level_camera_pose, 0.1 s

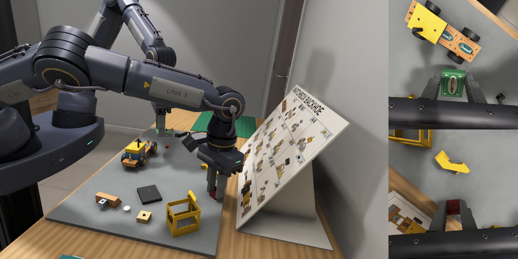R 76 341 493, 0 100 0, -61 0 79, 22. L -93 272 708, 0 100 0, -28 0 96, 40. Base. Camera 369, 2 35 94, 100 -7 0
R519585373500600500439500579022 L477568427500600500472500596040 B500500500

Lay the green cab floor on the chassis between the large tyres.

R519585373500600500439500579018 L472568424500600500437500578037
